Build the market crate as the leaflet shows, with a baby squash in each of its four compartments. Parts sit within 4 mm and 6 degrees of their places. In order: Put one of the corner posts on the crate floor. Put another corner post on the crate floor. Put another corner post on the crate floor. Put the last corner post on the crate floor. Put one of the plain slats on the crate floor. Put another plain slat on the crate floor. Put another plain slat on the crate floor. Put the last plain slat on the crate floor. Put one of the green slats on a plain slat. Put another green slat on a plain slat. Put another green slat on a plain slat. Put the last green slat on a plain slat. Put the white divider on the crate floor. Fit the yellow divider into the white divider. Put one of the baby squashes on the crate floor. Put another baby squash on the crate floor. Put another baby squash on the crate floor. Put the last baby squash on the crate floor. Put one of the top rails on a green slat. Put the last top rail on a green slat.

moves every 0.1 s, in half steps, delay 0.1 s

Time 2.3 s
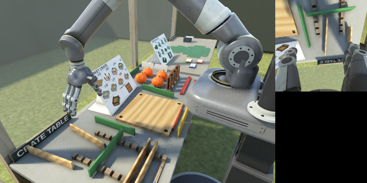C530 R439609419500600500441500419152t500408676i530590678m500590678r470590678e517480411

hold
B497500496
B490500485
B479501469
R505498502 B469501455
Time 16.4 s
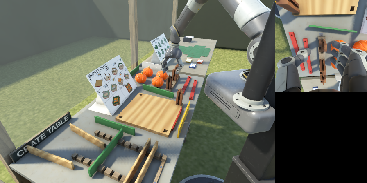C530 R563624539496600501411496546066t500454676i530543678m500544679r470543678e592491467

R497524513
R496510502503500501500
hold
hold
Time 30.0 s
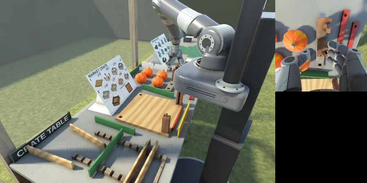C530 R579640576504600498589495456039t500468676i530529679m500530679r470530678e539513507

R499526498t500505499i500497499m500497499r500498499
Rt500512496i500495498m500494498r500495498
R499504498t500517493i500493497m500489496r500493497
R500502500t500520492i500491497m500486495r500490497
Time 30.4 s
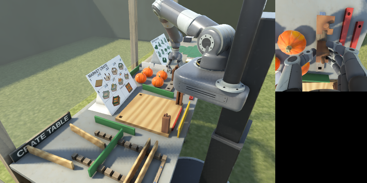C530 R579643576504600498589495456029t500476675i530521677m500528679r470522677e539515507

Rt500519492i500492497m500483495r500492498
Rt500518492i500494498m500480494r500494498
Rt500518493i500494499m500475493r500494499
Rr500496499
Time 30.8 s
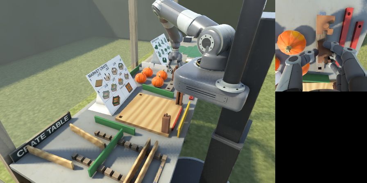C530 R579643576504600498589495456028t500480673i530512674m500531679r470513674e539515507

R500496500t500517494i500498500
R500480500t500514495m500479495r500500501
R497458499t500511496i500502501m500480495r500502501
R487430487500498500500t500509497i500503501m500481495r500503501
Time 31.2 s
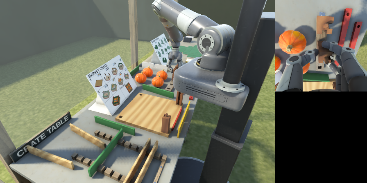C530 R579639576504600498589495456028t500481674i530510674m500532680r470512675e538512506

R471414468500494500500t500506498i500504501m500482495r500504501
R448424439500486500500t500504498i500504501m500483495r500504501
R426448414497476499500t500504499i500504501m500484496r500503501
R414468402497468499500m500484496
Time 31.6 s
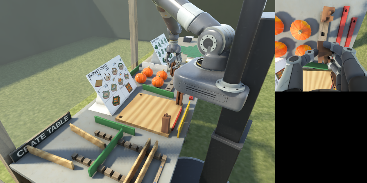C530 R568623564504600499594495466029t500478675i530515675m500530679r470516676e532495492

R410480399499462498500t500508497i500501500m500481494
R412488398499458498500t500510497i500499500m500482495r500499500
R409494397498456501500i500499500
R409498397498458501500
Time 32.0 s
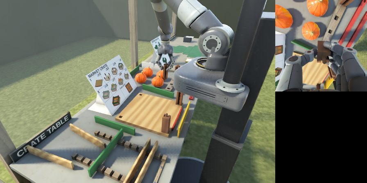C530 R548620541505600501600495496029t500477675i530515676m500529679r470516676e525482473

R412500398497460499500m500484495
R412500398497458499500t500509497m500486496r500501500
R413500400498458501500
R412500398498458501500t500508497i500501500
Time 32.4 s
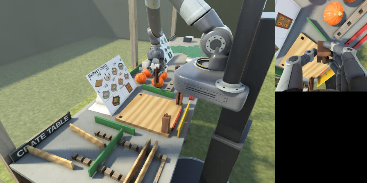C530 R529620518505600502596495528029t500477675i530515676m500529679r470516676e523474455

R412498398500458500500m500485496
R410498399500460500500m500484495
R410500399497460499500m500483495
R413502400497458499500
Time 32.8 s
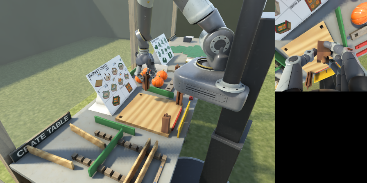C530 R509620495505600503582494557029t500477675i530516676m500529679r470517676e521470438

R414502402498458501500t500510497i500499500
R417504403498460501500
R418508406500462500500
R420516410500466500500
